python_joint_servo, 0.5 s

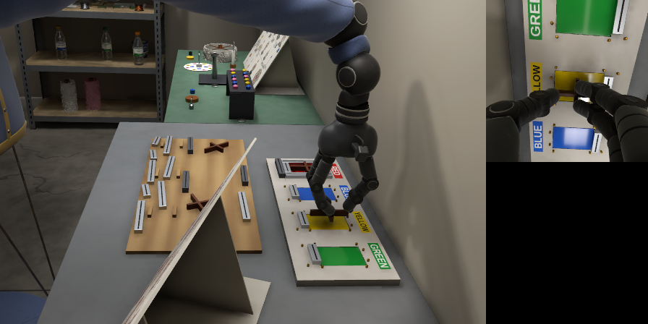R joints 112 13 -126 67 -69 31 -48, 964 -117 59, 0 0 -100, -98 -19 0, 19, tips 0 -22 176, 15 20 178, -15 20 178. Torso joints 533. Base. Camera 855 -1009 561, -9 90 -43, 99 12 4
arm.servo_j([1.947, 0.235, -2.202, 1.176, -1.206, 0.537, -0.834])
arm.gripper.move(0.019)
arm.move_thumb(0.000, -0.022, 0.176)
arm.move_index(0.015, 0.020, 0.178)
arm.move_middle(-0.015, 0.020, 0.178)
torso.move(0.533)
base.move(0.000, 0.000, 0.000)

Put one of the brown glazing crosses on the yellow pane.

arm.servo_j([1.944, 0.247, -2.200, 1.191, -1.200, 0.525, -0.828])
arm.gripper.move(0.004)
arm.move_thumb(0.000, -0.012, 0.173)
arm.move_index(0.015, 0.013, 0.175)
arm.move_middle(-0.015, 0.013, 0.175)
